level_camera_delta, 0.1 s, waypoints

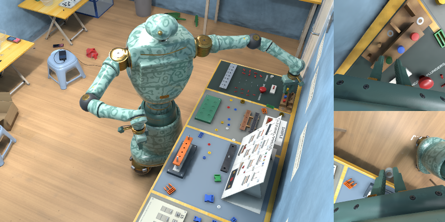R -128 1340 1018, 0 100 0, -34 0 94, 18. L 771 1423 1515, 0 100 0, -99 0 -11, 26. Base. Camera 1479, 1 73 68, 100 -1 0

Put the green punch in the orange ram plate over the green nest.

R500500500500500500482 L500510500 B500500500
